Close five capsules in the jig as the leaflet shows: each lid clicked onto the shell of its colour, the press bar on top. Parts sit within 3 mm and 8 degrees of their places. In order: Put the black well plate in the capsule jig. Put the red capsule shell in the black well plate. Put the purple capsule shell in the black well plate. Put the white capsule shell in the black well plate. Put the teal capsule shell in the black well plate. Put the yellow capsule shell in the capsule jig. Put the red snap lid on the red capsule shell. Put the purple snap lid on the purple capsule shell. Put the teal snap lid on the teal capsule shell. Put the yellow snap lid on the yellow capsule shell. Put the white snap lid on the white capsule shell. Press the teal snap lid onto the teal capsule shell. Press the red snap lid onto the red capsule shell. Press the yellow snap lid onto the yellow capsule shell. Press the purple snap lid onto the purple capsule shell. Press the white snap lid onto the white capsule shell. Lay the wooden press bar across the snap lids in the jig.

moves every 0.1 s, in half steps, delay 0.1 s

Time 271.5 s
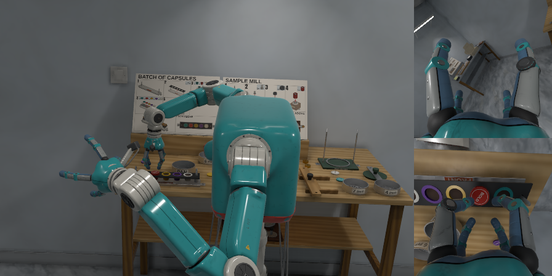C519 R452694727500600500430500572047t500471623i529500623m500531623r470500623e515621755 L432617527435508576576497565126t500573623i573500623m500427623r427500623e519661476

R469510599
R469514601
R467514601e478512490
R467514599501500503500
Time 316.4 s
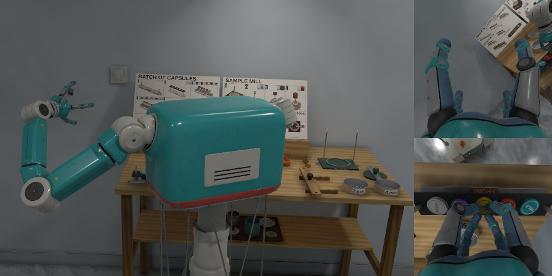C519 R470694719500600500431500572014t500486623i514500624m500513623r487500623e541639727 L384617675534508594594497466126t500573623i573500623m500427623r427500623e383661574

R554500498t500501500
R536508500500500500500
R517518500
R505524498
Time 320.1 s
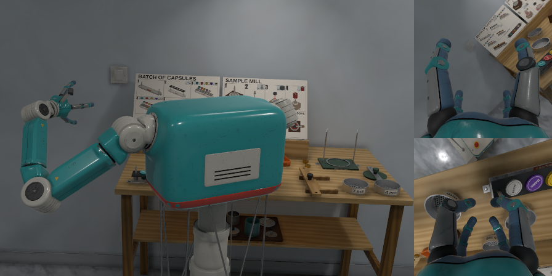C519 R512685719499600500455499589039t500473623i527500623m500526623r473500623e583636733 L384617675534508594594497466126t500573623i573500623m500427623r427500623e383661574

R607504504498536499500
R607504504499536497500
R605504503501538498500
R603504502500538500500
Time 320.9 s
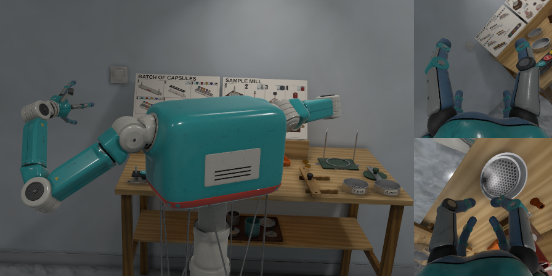C519 R559687720500600500510500600039t500473623i527500623m500526623r473500623e629619710 L384617675534507594594497466126t500573623i573500623m500427623r427500623e383661574

R605504503498536499500
R605504503498536499500
R607504504500536500500
R607504504500536500500
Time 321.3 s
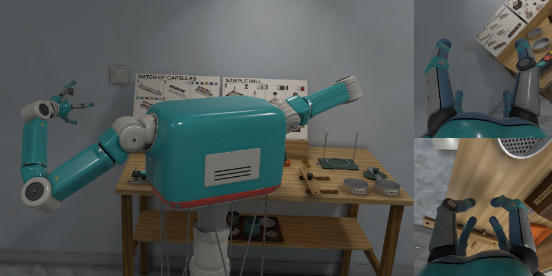C519 R583688721500600500538500593039t500473623i527500623m500526623r473500623e638597694 L384617675534507594594497466126t500573623i573500623m500427623r427500623e383661574

R606504506500534500500
R604506505500532500500e492458468
R601506504498530499500
R583502504498524499500
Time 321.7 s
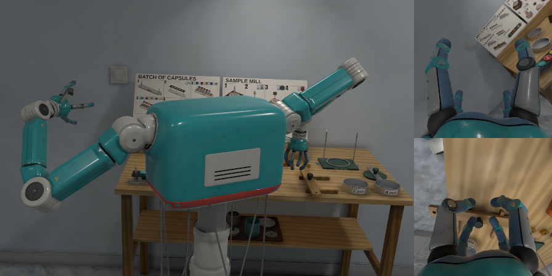C519 R607689722499600500561500580039t500473623i527500623m500526623r473500623e636582684 L384617675534507594594497466126t500573623i573500623m500427623r427500623e383661574

R559502502500516500500
R534500499500510500500
R515498499
hold
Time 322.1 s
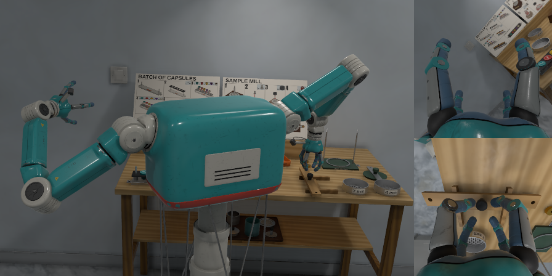C519 R621690722499600500571501570039t500473623i527500623m500526623r473500623e636579681 L384617675534508594594497466126t500573623i573500623m500427623r427500623e383661574

hold
hold
hold
R501508498501502498500
R499520496
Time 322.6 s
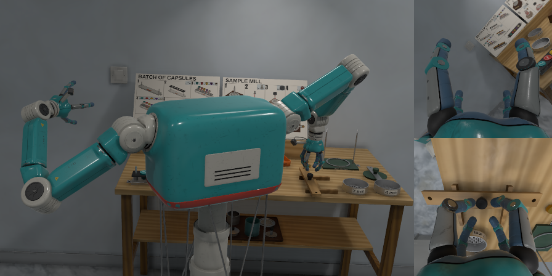C519 R621690722499600500571500570039t500473623i527500623m500526623r473500623e636579681 L384617675534508594594497466126t500573623i573500623m500427623r427500623e383661574

R499528496500502500500
R501532498t500504500i496500500m500495500r505500500
R501526498t500511500i489500500m500489500r512500500
R501516498t500511500i489500500
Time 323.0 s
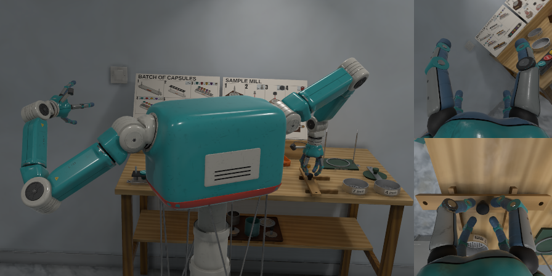C519 R621696722500600500572500569038t500474623i527500623m500526624r474500623e637583684 L384617675534508594594497466126t500573623i573500623m500427623r427500623e383661574

R501508498t500505500i495500500m500494499r506500499
R500502500t500502500i495500500m500496499r504500499
R500502500t500507496i490500495m500487494r512500494
Rt500515491i479500488m500477487r522500487
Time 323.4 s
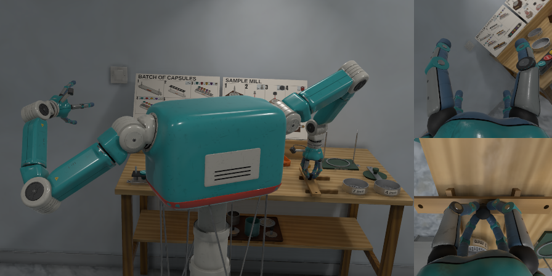C519 R621698721500600500572500569022t500482623i518500623m500518624r482500623e638585685 L384617675534508594594497466126t500573623i573500623m500427623r427500623e383661574

Rt500520488i474500483m500472482r528500482
R500496500t500516491i478500487m500476485r524500486
R500478500t500514493i481500489m500479488r521500488
R500456500500498500500m500478488
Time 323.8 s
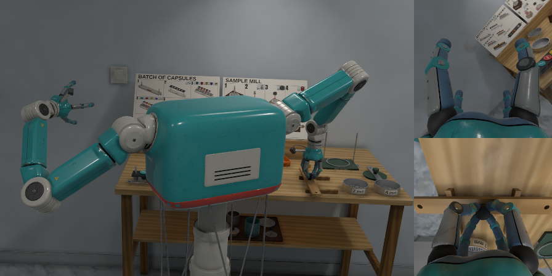C519 R621699721500600500572500569019t500484622i516500622m500516623r484500622e638585685 L384617675534508594594497466126t500573623i573500623m500427623r427500623e383661574

R500426500500490500500
R497402501500482500500t500516491i479500487m500477486r523500486
R492392499500478500500t500518490i476500485m500474484r526500484
R485390499500476500500t500520488i474500483m500472481r528500482
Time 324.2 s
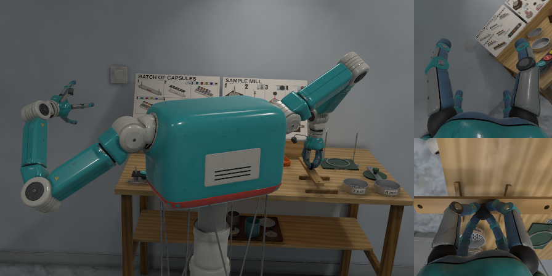C519 R621681722500600500566500575019t500484622i516500622m500516623r484500622e633571675 L384617675534508594594497466126t500573623i573500623m500427623r427500623e383661574

R472396501500476500500t500520487i473500481m500470479r529500480
R459408502500476500500m500470480
R442444503500476500500r529500481
R424480505500478500500
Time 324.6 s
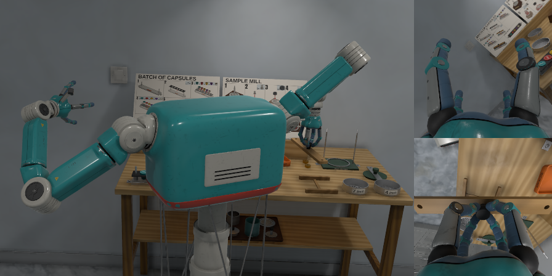C519 R614662722500600500553500585018t500484622i516500622m500516623r484500622e630565666 L384617675534507594594497466126t500573623i573500623m500427623r427500623e383661574

R407504505500476500500
R396512506500474500500
R392516506500472500500
R394516507499470502500
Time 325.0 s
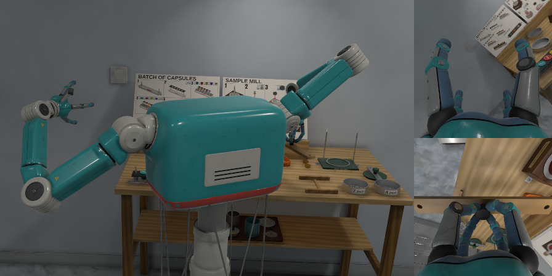C519 R594661723501600500536500593018t500484622i516500622m500516623r484500622e632570675 L384617675534508594594497466126t500573623i573500623m500427623r427500623e383661574

R402514506501474503500
R411512507502476501500e511656601
R407512505502476501500e479658607
R396514506502472501500e442638611
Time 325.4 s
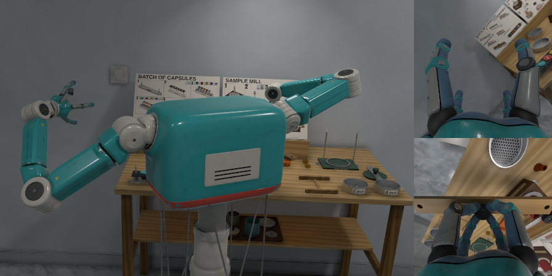C519 R572665725501600500515500599018t500484622i516500622m500516623r484500622e637598697 L384617675534508594594497466126t500573623i573500623m500427623r427500623e383661574

R390516506500470500500e417610604
R389516503500470500500e398586591
R388516499500470500500e390566578
R389516495499470502500e391554561
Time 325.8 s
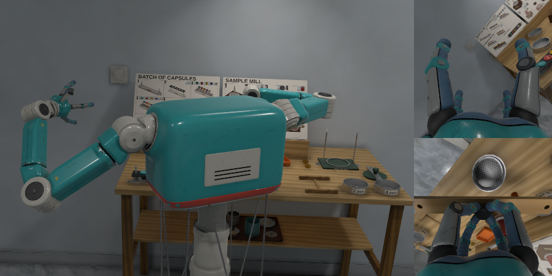C519 R549669727501600500494500600018t500484622i516500622m500516623r484500622e619624719 L384617675534508594594497466126t500573623i573500623m500427623r427500623e383661574

R391516496499470502500e390540548
R390516493502470501500e392514542
R391516491502470501500e389506533
R391514489499472502500e391512521
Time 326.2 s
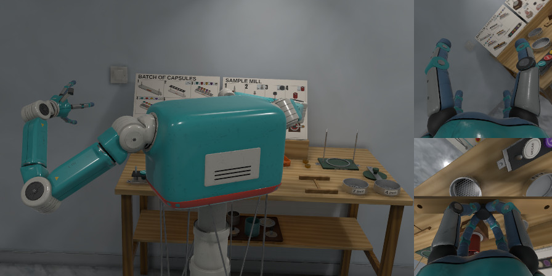C519 R521674726501600500468500595018t500484622i516500622m500516623r484500622e588632733 L384617675534508594594497466126t500573623i573500623m500427623r427500623e383661574

R392516487499472502500
R393516486500472500500
R391516483502474501500
R392516481501474503500
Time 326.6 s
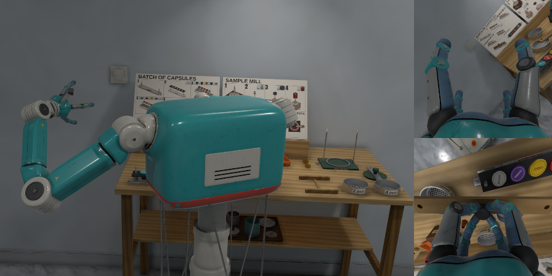C519 R499678724501600500451501587018t500484622i516500622m500516623r484500622e569634734 L384617675534508594594497466126t500573623i573500623m500427623r427500623e383661574

R395514480499476502500
R397514479499478502500
R414512478501482503500
R442508484502488501500
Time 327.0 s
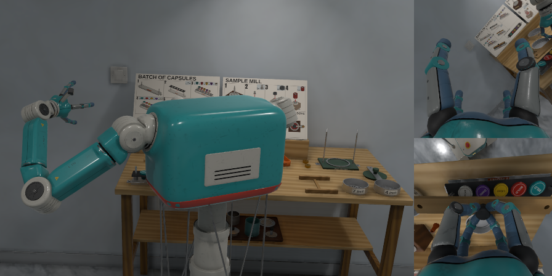C519 R475682720500600500435501576018t500484622i516500622m500516623r484500622e546635730 L384617675534508594594497466126t500573623i573500623m500427623r427500623e383661574

R467502491500492500500
hold
hold
R501496498501500503500t500520488i473499482m499470479r529499481
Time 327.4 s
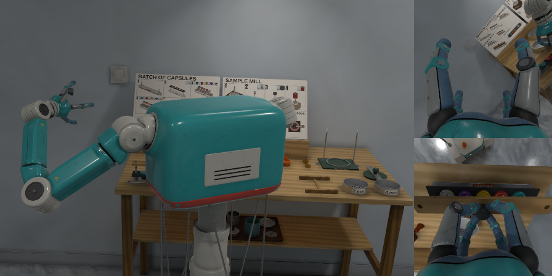C519 R467684718501600500431501572018t500484622i516500622m500516623r484500622e537635726 L384617675534508594594497466126t500573623i573500623m500427623r427500623e383661574

hold
hold
R501504503503504499500
R501510503505506498500
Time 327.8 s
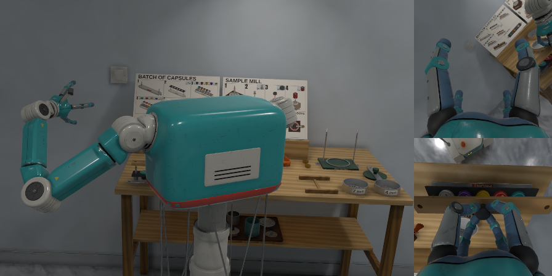C519 R467684718500600500430500572018t500484622i516500622m500516623r484500622e538635727 L384617675534508594594497466126t500573623i573500623m500427623r427500623e383661574

R500512500
R501514498i473499482m499470479r529499481
R501516498i473499482m499470479r529499481
R501520498i473499482m499470479r529499481
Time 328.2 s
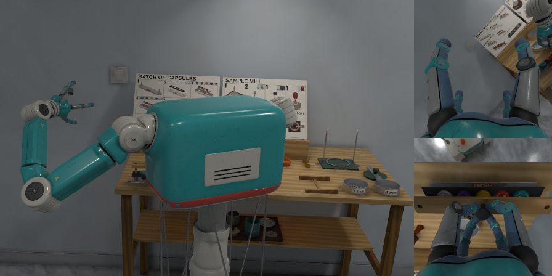C519 R467687719501600503432499574018t500484622i516500622m500516623r484500622e537636726 L384617675534508594594497466126t500573623i573500623m500427623r427500623e383661574

R499522497i473499482m499470479r529499481
R500520500t500515492i479499488m499476486r523499487
R500510500t500505497i492500496m500491496r508500496
R501502498t500499500i501500500m500501500r499500500
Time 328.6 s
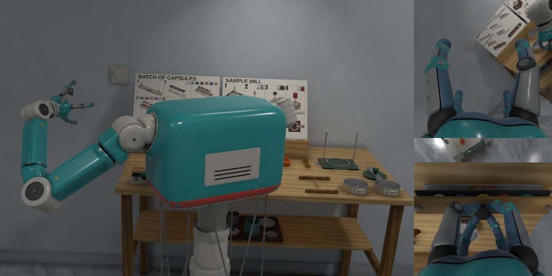C519 R467692719501600503432499573018t500484622i516500622m500516623r484500622e537639725 L384617675534508594594497466126t500573623i573500623m500427623r427500623e383661574

Rt500498500i502500500m500502500r498500500
Rt500497500i503500500m500503500r497500500
Rt500496500i504500500m500504500r497500500
Rt500491501i509500501m500510500r491500500
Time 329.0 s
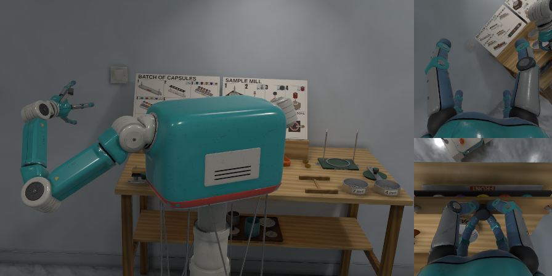C519 R467693719501600503432499573024t500481622i519500622m500519623r481500623e537639725 L384617675534508594594497466126t500573623i573500623m500427623r427500623e383661574

Rm500508500
hold
hold
R500494500
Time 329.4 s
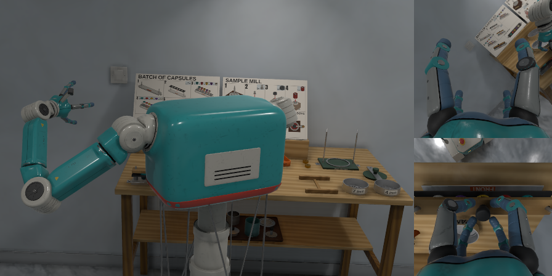C519 R467693719501600503432499574040t500473623i526500623m500527623r473500623e537639725 L384617675534508594594497466126t500573623i573500623m500427623r427500623e383661574

R500482500
R503466499t500496500i504500500m500504500r496500500
R508452496506500508500t500488500i513500500m500512500r488500500
R511446493511500517500t500480500i520500500m500520500r480500500
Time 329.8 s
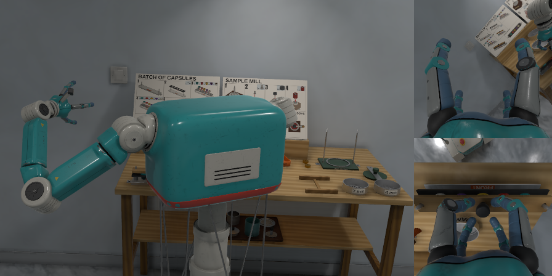C519 R467690719501600503432499574043t500472623i528500623m500528623r472500623e537637726 L384617675534508594594497466126t500573623i573500623m500427623r427500623e383661574

R513450492513502524500t500480500i521500500m500521500r480500500e541482523
R516456491515502529500
R518458491517500529500r492500500
R518460491515500529500
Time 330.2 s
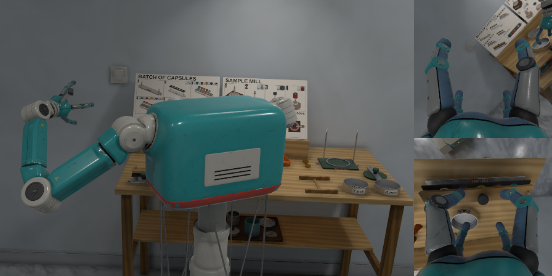C519 R469679717484598513435480573085t500450623i549500624m500549624r452500623e546634730 L384617675534508594594497466126t500573623i573500623m500427623r427500623e383661574

R516460491515500529500
R517460489517500529500
R519460490517500529500
R519460490515500529500
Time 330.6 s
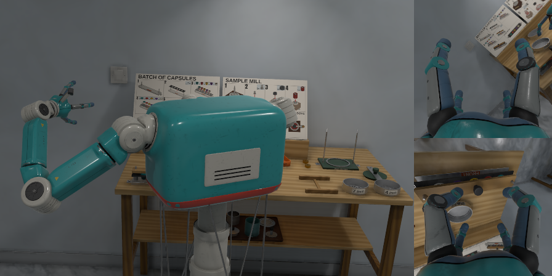C519 R472670716463589525442456568090t500448623i552500623m500552623r448500623e555634733 L384617675534508594594497466126t500573623i573500623m500427623r427500623e383661574

R516464491513500524500
R513470492510502519500
R508482494507502511500
hold
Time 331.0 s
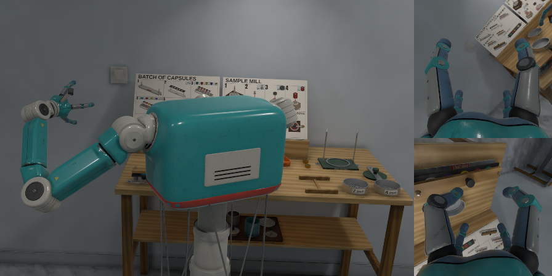C519 R475663714447578534451439563090t500448623i552500623m500552623r448500623e562634734 L384617675534508594594497466126t500573623i573500623m500427623r427500623e383661574

hold
hold
hold
hold
